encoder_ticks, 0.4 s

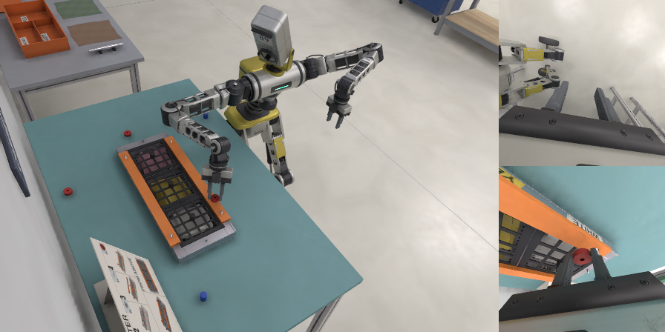R joints 77 91 -70 106 73 -82 -126, 416 -516 98, 33 -25 -91, 62 79 0, 32. L joints 128 48 -110 126 -65 84 -18, 329 163 142, 0 0 -100, 100 1 0, 50. Torso joints 354. Base. Camera 1197 -1005 1267, -53 43 -73, 55 83 9
2930,3080,1252,3254,2874,1111,612,32,3506,2594,797,3479,1314,2999,1846,50,354,0,0,2048

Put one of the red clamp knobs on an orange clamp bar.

2924,3037,1255,3227,2862,1118,593,20,3505,2594,797,3479,1314,2999,1846,50,354,0,0,2048
